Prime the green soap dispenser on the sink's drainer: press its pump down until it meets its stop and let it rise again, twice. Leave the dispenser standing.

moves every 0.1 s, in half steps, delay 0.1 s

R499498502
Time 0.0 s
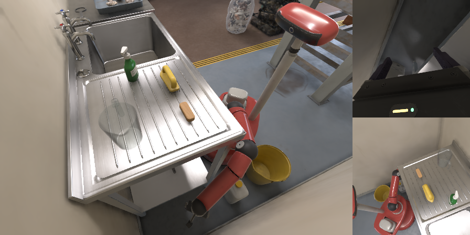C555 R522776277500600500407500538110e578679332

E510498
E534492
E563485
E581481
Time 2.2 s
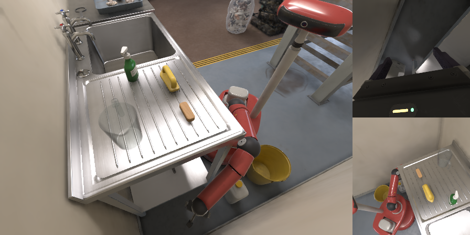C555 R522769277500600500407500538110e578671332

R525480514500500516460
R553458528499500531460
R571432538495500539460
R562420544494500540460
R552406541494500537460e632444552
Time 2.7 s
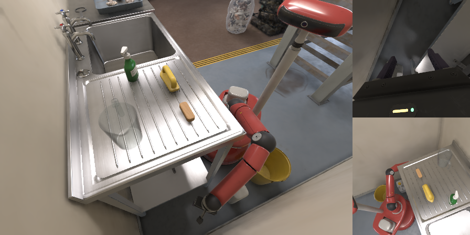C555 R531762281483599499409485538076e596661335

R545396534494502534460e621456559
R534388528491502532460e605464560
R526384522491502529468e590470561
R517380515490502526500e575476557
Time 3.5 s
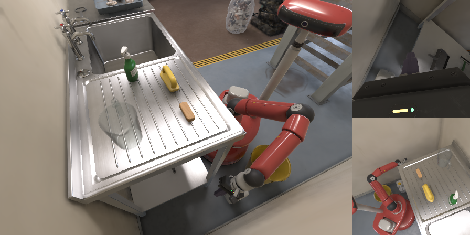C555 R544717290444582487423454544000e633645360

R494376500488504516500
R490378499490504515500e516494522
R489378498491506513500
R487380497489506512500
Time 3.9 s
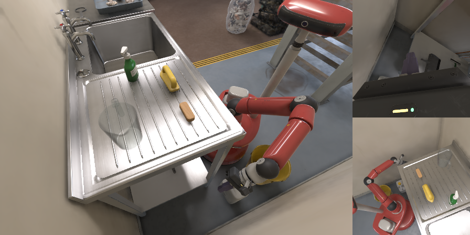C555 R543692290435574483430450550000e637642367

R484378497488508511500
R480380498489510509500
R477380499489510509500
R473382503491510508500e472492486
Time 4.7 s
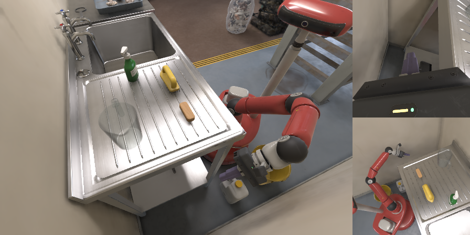C555 R534643290424562483444450567000e628636366

R449398546488514505500
R443410559486514507500
R439420569486512507500e467480513
R437432578488512505500e471480517
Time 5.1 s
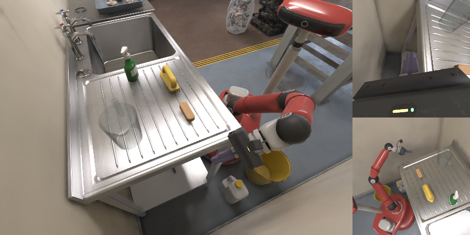C555 R524622299420558485453455576000e618631367

R435438584486512504500e473478522
R433446588486514504500
R434452591485514505500
R434458591485514505500
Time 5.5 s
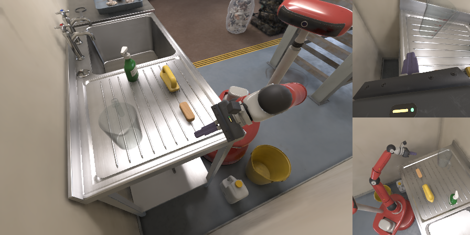C555 R511609315417555487462462584000e612627371

R433460595485512505500
R431464597486512504500
R431466597486512504500
R431470597485514505500
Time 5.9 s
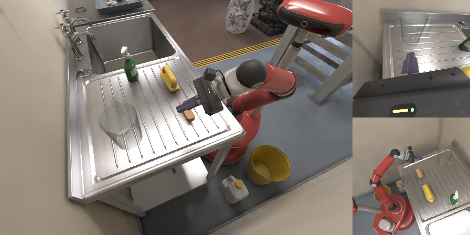C555 R497601334414551489471470591000e607622378

R434470596485514505500
R434470596485512505500
R433472598485512505500
R433474598483512504500
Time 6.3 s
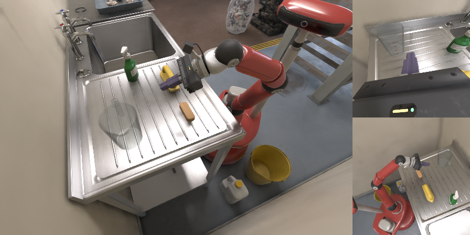C555 R483595354412547492480479596000e600618384

R433472598483514504500
R431472599485514505500
R433474598485512505500
R439476590485510505500e447494528
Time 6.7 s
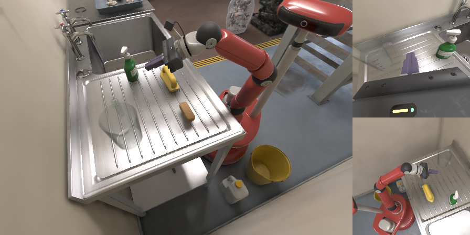C555 R468589373410544495490490599000e590615392

R447478581486510504500
R462484555492508503500
R477490538495506503500
R491494516
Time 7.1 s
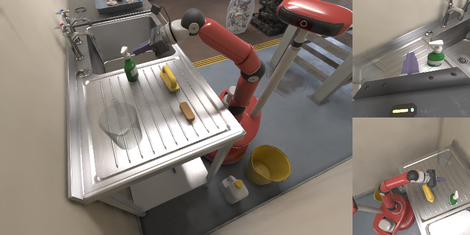C555 R457585389409542498497499600000e579614396

hold
R500498503
hold
hold
hold
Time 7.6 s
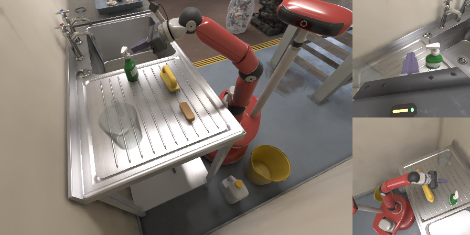C555 R456585391409541498498500600000e578614397

hold
hold
R503498503
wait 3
R485502535499500502500
R472508568
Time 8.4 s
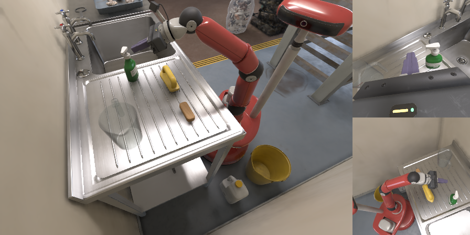C555 R456585391409541498498500600000e578614397

R461512590499498504500
R457512585
R461510572500498503500
R468508555500500503500
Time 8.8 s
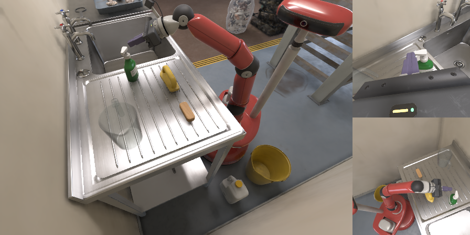C555 R449587406408539497497500600000e574614403

R481504531
R490502515
hold
hold
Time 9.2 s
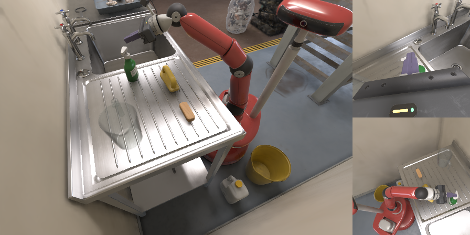C555 R443588414407538497497500600000e569615404

hold
hold
R480510501
R460522503
R465534501
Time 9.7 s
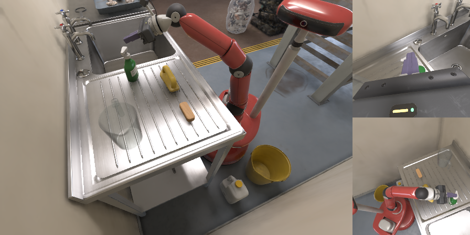C555 R442589414407537497497500600000e568615403

R487536499
R503534497
R503538497
R497544495
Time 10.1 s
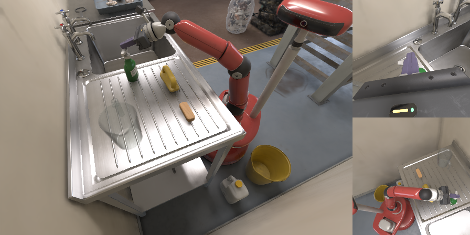C555 R438595414407536497497500600000e568615403

R494546495
R492546493
R490548494
hold
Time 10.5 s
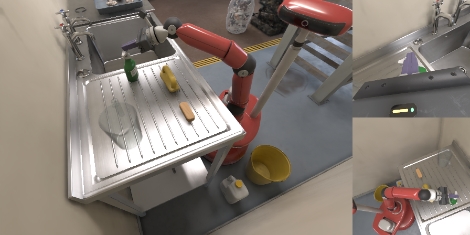C555 R439597414405532497497501600000e572614404

hold
hold
hold
R493530496
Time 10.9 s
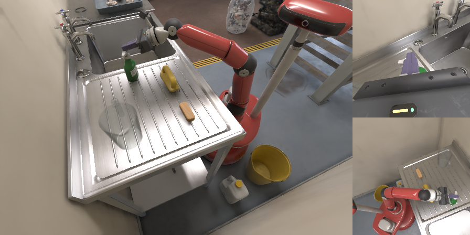C555 R438597414405531497497501600000e572614404

R493512499
R494490500
R497474503
R502476501
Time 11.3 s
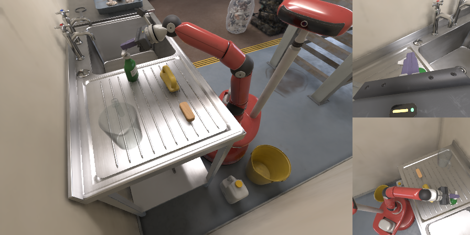C555 R438595414406534497497500600000e569615403

R502484501
R503506500
R501530498e518494495
R503540497
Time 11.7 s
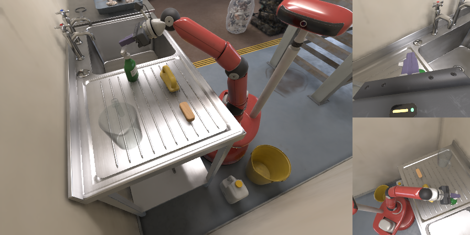C555 R437593414407537497497500600000e565616403

R500542494
R497546495
R492548493
R491548492
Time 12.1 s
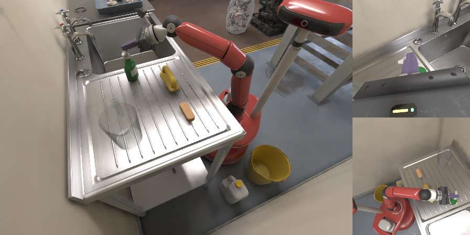C555 R438597414406534497497500600000e570614403

R490546494
R490532496
R490512499
R493490502
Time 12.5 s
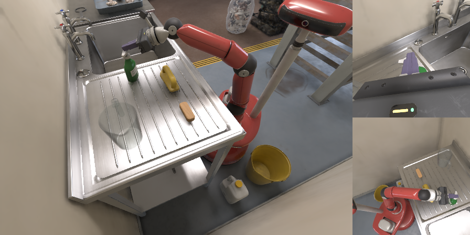C555 R439597414405532497497501600000e571614404

R499474504
R503470503
R507470501
R507478501
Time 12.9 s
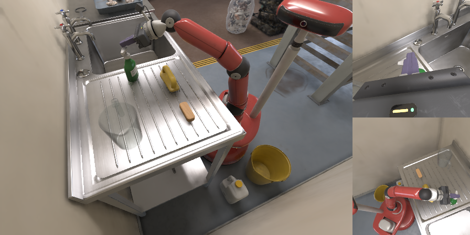C555 R438592414407537497497500600000e565616402

hold
hold
hold
R538486502500500500540
